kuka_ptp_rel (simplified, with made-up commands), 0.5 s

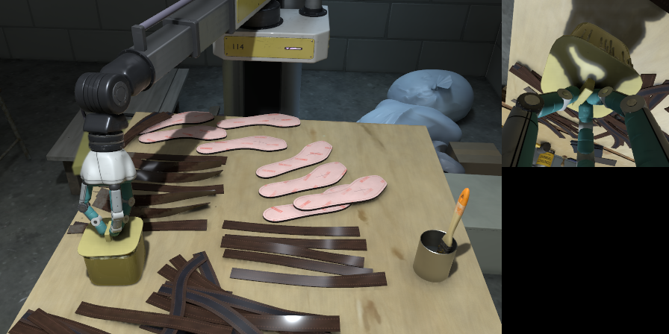R joints 15 164 162 7 -71 -111, 878 -188 103, 35 2 -94, -9 100 -1, 7, tips 0 -16 146, 8 5 144, -8 5 144. Torso joints 435. Camera 1518 137 704, -82 -9 -57, -10 99 0

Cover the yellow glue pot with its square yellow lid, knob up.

PTP_REL {A1 -0.38, A2 2.7, A3 2.6, A4 -1.19, A5 -1.15, A6 0.47}
GRIP(8.9)
SET_thumb({thumb_x 0.0, thumb_y -12.9, thumb_z 6.0})
SET_index({index_x 0.0, index_y 7.1, index_z 1.3})
SET_middle({middle_x -0.2, middle_y 7.3, middle_z 1.8})
